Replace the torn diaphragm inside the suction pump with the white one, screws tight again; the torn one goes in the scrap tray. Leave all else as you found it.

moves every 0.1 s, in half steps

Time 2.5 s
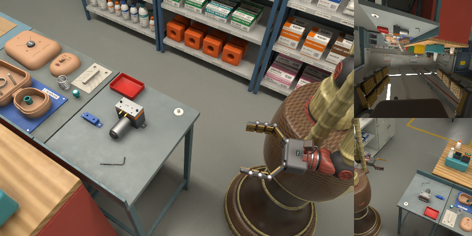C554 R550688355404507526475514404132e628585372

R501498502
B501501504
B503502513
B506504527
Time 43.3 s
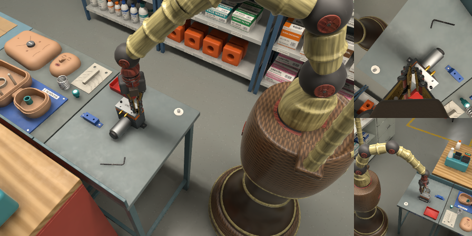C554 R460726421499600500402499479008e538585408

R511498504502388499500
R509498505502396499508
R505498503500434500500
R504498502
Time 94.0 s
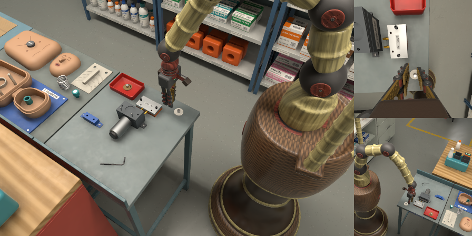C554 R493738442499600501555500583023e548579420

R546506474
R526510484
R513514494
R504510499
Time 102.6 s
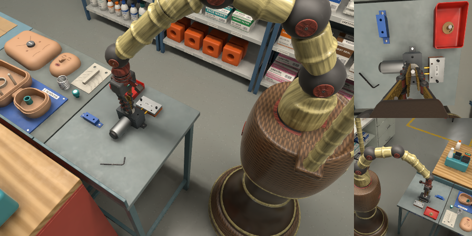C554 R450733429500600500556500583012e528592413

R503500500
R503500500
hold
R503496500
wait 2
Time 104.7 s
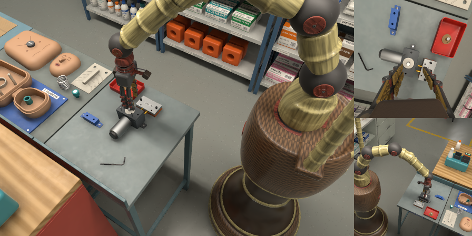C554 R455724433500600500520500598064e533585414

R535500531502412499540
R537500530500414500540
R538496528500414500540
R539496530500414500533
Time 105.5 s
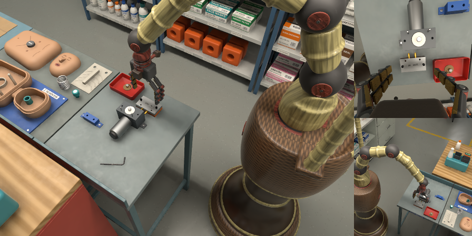C554 R469731444500600500418500557119e538584420

R507552505
R503536500
R503524500
R503512500
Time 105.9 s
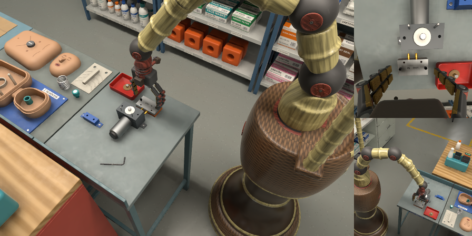C554 R469740444500600500417500555119e534589422

hold
hold
hold
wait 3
R501512502
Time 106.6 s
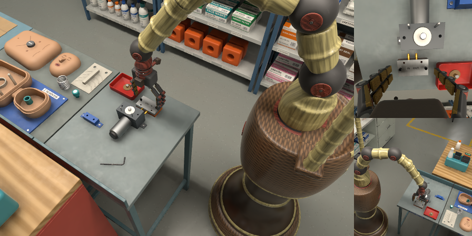C554 R469740444500600500417500555119e534590422

R501530502
R503540500
R501538502
R503532500
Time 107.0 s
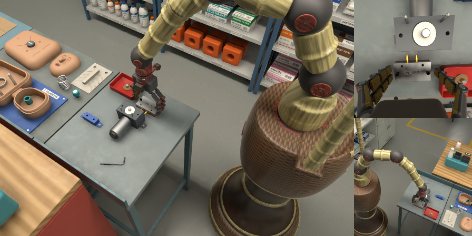C554 R468749444500600500417500556119e531595423

R503522500
R503510500
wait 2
R503496500500500500477
hold
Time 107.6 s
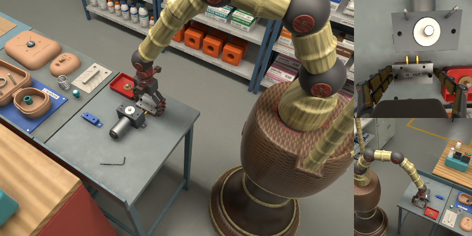C554 R469752444500600500417500556119e529598423

hold
hold
hold
hold
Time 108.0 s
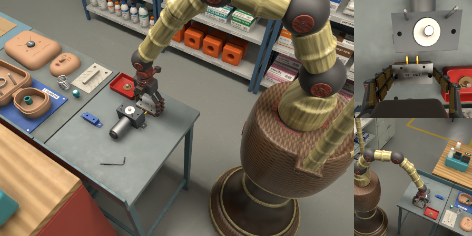C554 R469752444500600500417500556104e529598423

hold
hold
hold
hold
R501496502500498500490
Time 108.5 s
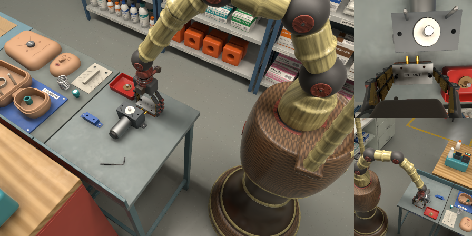C554 R469752444500600500417500555103e529598423

R501494502
R503490500
R503484500
R503480500
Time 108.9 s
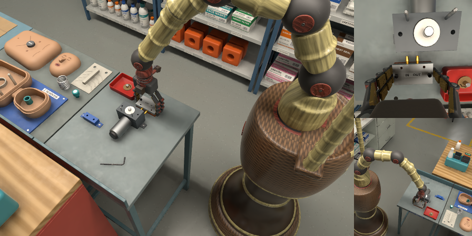C554 R469751444500600500416500555103e530597423

R504478502
R504476502
R503472500
R503472500
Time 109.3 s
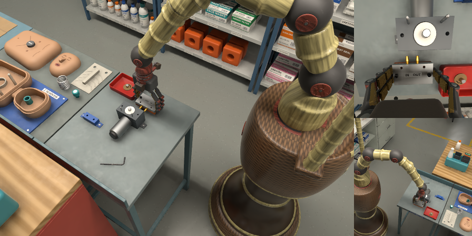C554 R469746444500600500416500555103e531594423

hold
R501492502
R501496502
hold
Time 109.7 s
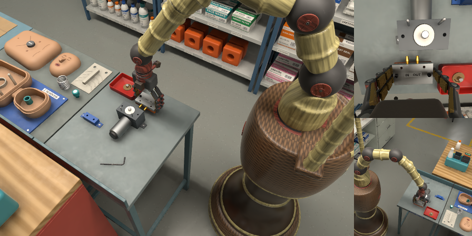C554 R469745444500600500416500555103e532593422

hold
R503462500
R503428500
R500412497500502503500
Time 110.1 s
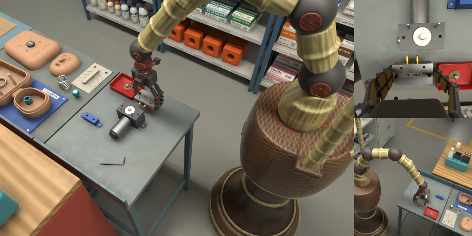C554 R468740444500600500416500555103e535588421

R497420493
R478438479
R458460464
R445482454
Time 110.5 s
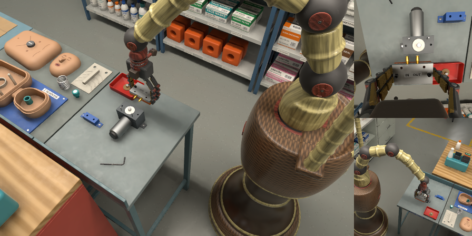C554 R466726441499600500417499556103e538583417

R444490453
R455494459
R467492468
R478494476
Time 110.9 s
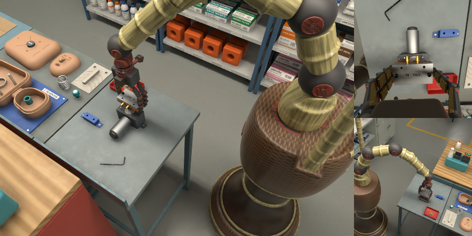C554 R453725430500600500417500556103e532586413

R485496484
R491500492
R499506498
R503508503
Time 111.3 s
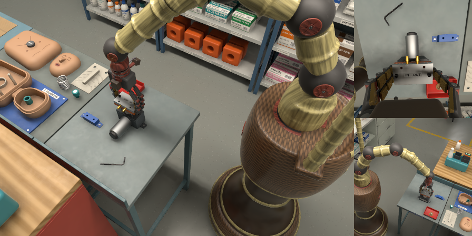C554 R451725428500600500417500556103e531587412

R503506503
hold
hold
R503494500
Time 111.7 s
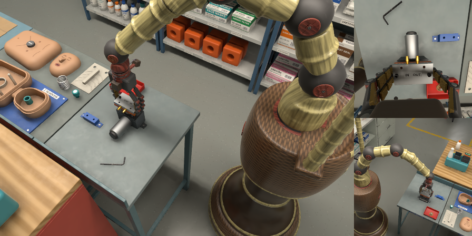C554 R451727428499600500417499556103e530588412

hold
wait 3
R503496500
R504498499500498500500
R504500499
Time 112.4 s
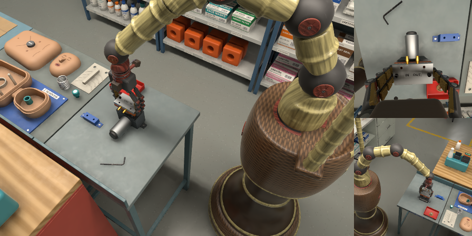C554 R451728428499600500417500555103e530588412

R504502502
R504504502
R503504500
R501504502
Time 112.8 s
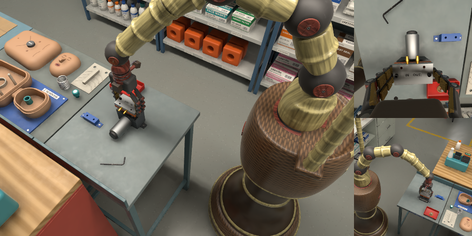C554 R451729428499600500416500555103e529589412

R503506500
R503506500
R503506500
R503506500
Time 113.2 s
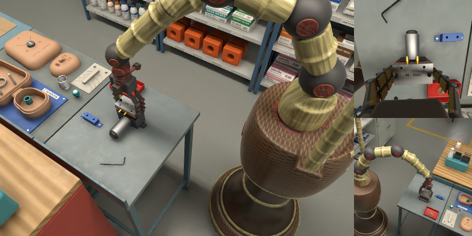C554 R451732428500600500416500555103e528591412

R503506500
R503504500
R503502500
R503500500
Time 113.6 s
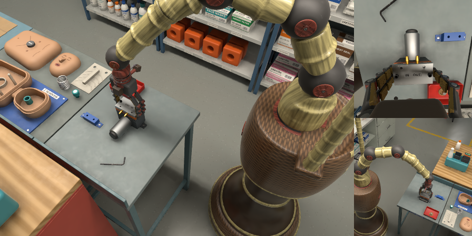C554 R451734428500600500416500555103e527592413

R503500500
R503502500
R503502500
hold
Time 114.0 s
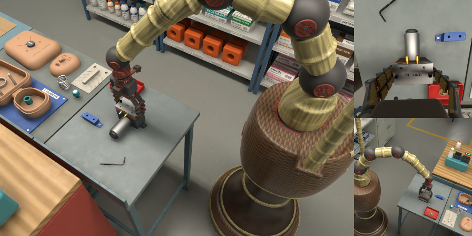C554 R451735428500600500416500555103e527593413

hold
R503496500
hold
hold
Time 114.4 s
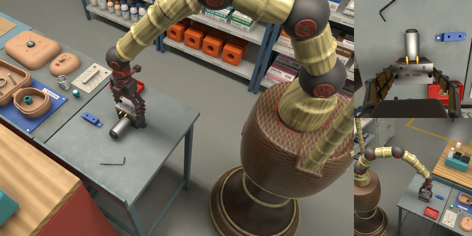C554 R451735428500600500416500555103e527592413

hold
R503494500
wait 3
R503496500500500500516
R503500500
R503502500
R503504500
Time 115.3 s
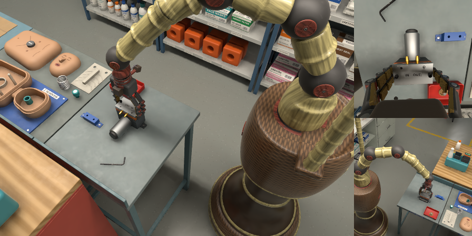C554 R451735428500600500416500555103e527593413

hold
hold
hold
hold
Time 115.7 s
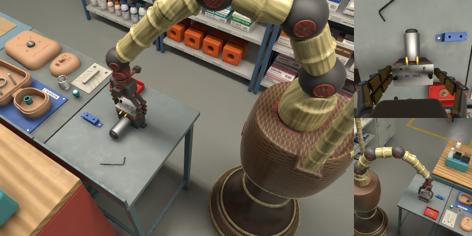C554 R450736428500600500416500555119e527593413

R504486502
R504454502
R501426502500492500460
R497432505500460500460
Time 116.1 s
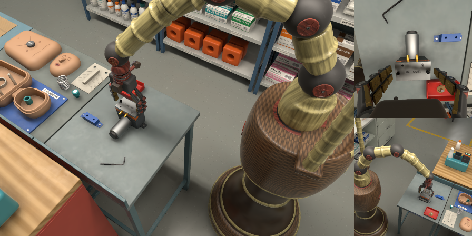C554 R451727428499600500415499553119e530588412

R492460509499428498460
R486484514499408498500
R481496515500400500460
R483498514501396502460
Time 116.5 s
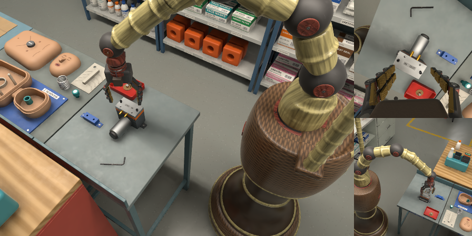C554 R447723431500600500400500492099e529588413

R486496511501396502460
R487498513500400500460
R489502512500412500460
R493502508501448502460
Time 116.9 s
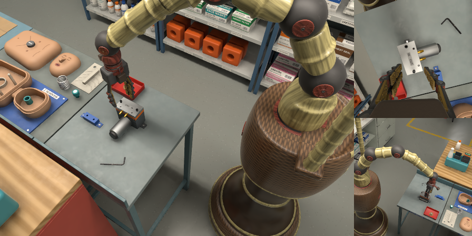C554 R444723433500600500426500432067e527591414

R500498503501482502460
R503496500500498500463
hold
hold
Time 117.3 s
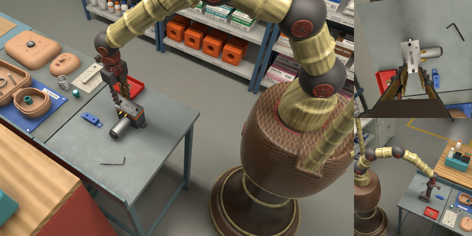C554 R443724433500600500438500422031e527591414

hold
hold
hold
R503504500501506502500
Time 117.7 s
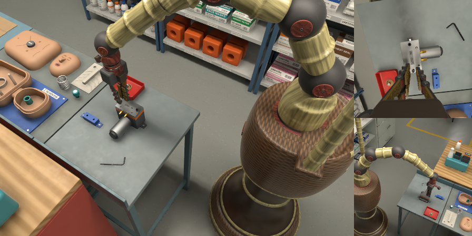C554 R443724433500600500437500422016e527591415

R502512499500510503490
R502510499
R503502500500502500500
hold
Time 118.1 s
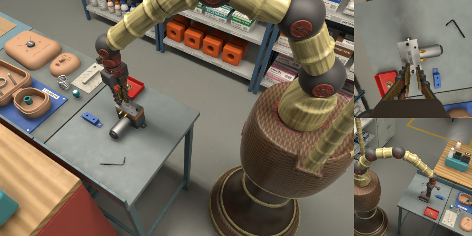C554 R443726433499600500434500425016e526592415

hold
hold
hold
hold
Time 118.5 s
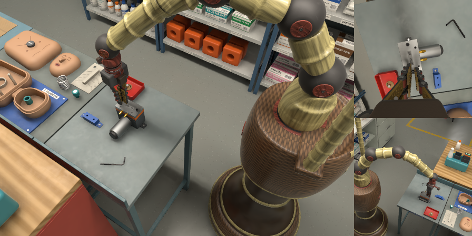C554 R443726433500600500434500425008e526592414

R503496500500508500497
R502496499498548501500
R499498498498590501500
R499498498498610501500
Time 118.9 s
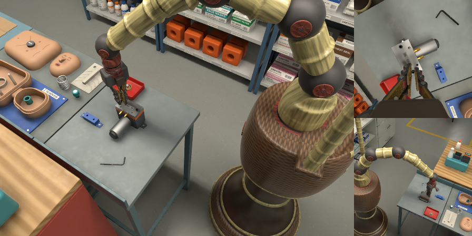C554 R443726433499600500418499443008e526592414

R497498500500614500500
R497496500497614500500
R496496501498614501500
R497496503498614501500
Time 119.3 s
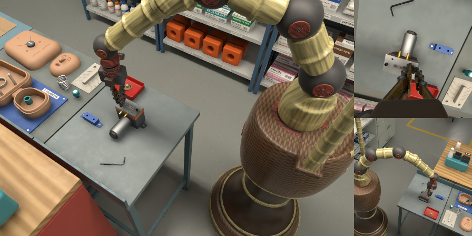C554 R442726433500600500403500524008e525593414

R498498504498614501500
R498496504498614501500
R499496506498614501500
R499498506498614501500
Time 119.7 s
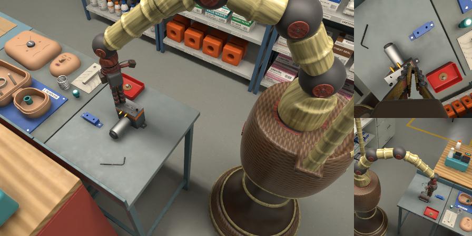C554 R441726433500600500454500589008e525593415

R502498506500614500500
R502498506500614500500
R504498505498614501500
R505498506498614501500
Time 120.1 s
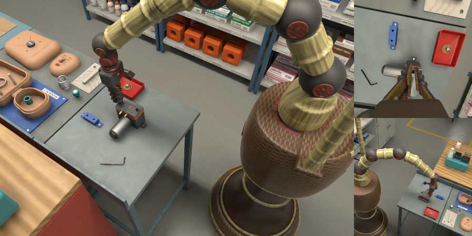C554 R441726435500600500546500589008e524594415

R507498505498614501500
R508498504500614500500
R507498502500616500500
R508498501498616501500
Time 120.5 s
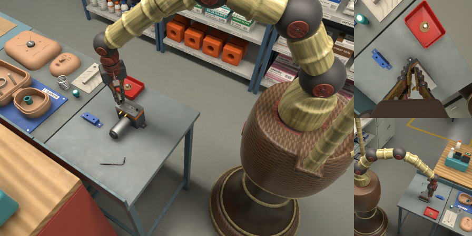C554 R441726436500600500594500534008e525594416

R508498501500614503500
R507498499500614500500
R507498499500614500500
R507498497498614501500
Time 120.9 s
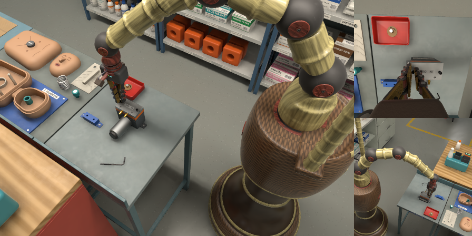C554 R443726435500600500581500442008e525593416

R506498495498614501500
R505498496498614501500
R505498496500606500508
R503498497500566500500
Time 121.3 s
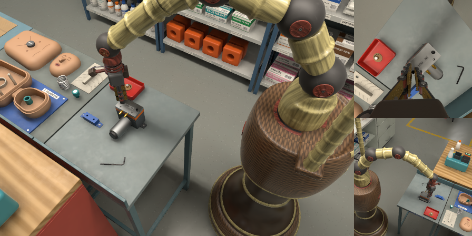C554 R443726435500600500521500402008e526592415

R503498500500524500500
hold
hold
hold
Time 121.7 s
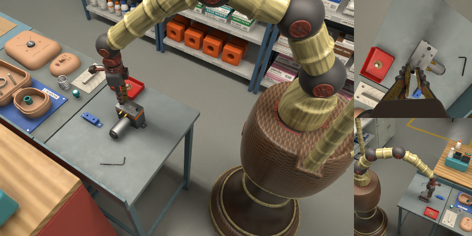C554 R443727434500600500501500400016e526592415

R503494500498492501500
R503494503500452500500
R502494506500408500500
R499496506500388500500
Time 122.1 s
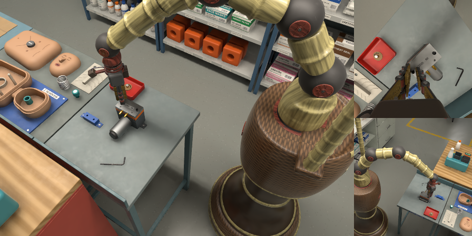C554 R443726435500600500536500407016e526592415

R499496506501384502500
R499496506501382502500
R498496504500382500500
R497496503502384499500
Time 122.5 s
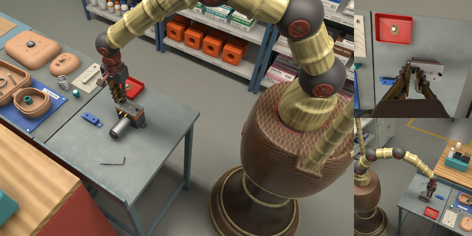C554 R442726436499600500594500467016e526593416

R496496501502384499500
R497496500500384500500
R499498498500382500500
R499498498500382500500
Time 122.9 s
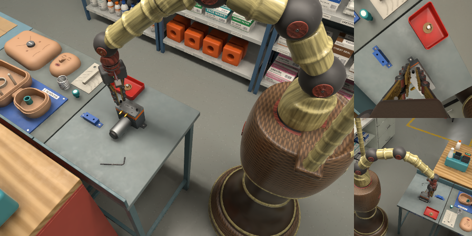C554 R441726435500600500586500551016e525593416

R497496497500384500500
R499496496500384500500
R501496494500384500500
R503496495501384502500
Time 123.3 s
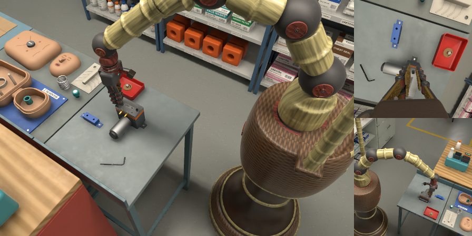C554 R440726434500600500516500599016e524594415

R505496493501382502500
R506496495502382499500
R505496496502384499500
R505498496500384500500
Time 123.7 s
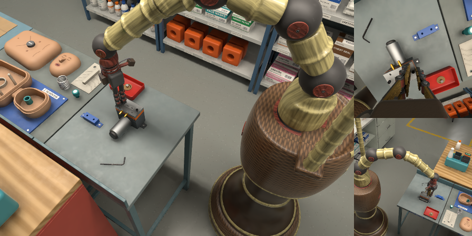C554 R441726433500600500435500576016e524593415

R507498497500384500500
R509496498500384500500
R510496500500382500491
R510496502500382500500
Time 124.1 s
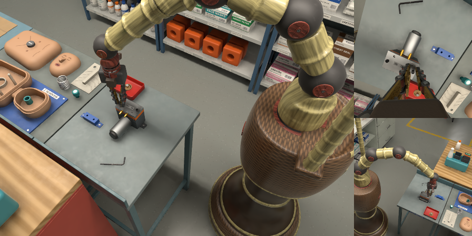C554 R442726433500600500400500499016e525593414

R510496502501392502500
R507496502501432502500
R504496502500474500500
hold
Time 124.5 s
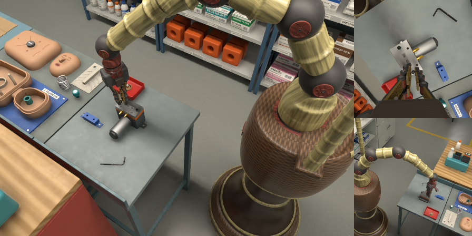C554 R443726433499600500414500448008e526592415

R503496500
hold
R503496500500502500497
hold
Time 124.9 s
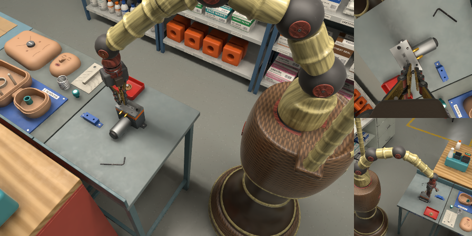C554 R443726433500600500414500449008e526592415

hold
R500496500500548500500
R497496500500596500500
R497496500498614501500
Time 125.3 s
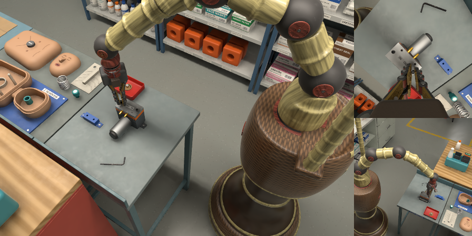C554 R442726433500600500402500481008e525592414

R496496501500616503500
R497496503498618501500
R498496504498618501500
R498496504500616500500
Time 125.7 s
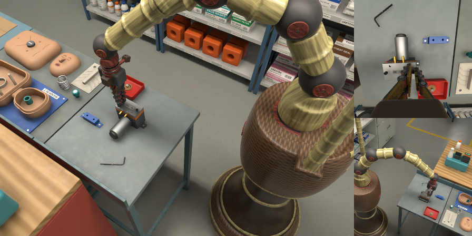C554 R441726433500600500423500563008e525593415

R499496506500616500500
R499496506498618501500
R502496506498618501500
R502496506498616501500
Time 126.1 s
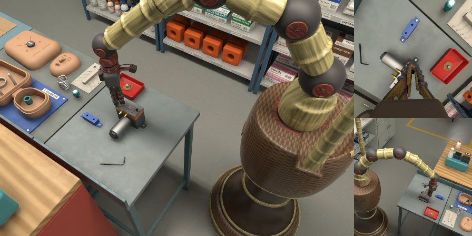C554 R440726434500600500488500599008e524593415

R505496506500616500500
R505496506500618500500
R507496505498618501500
R508496504498616501500
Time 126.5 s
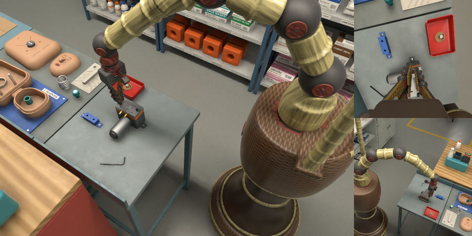C554 R441726435500600500576500565008e525593416

R507496502500616500500
R508496501500616500500
R508496501498618501500
R507496499498618501500
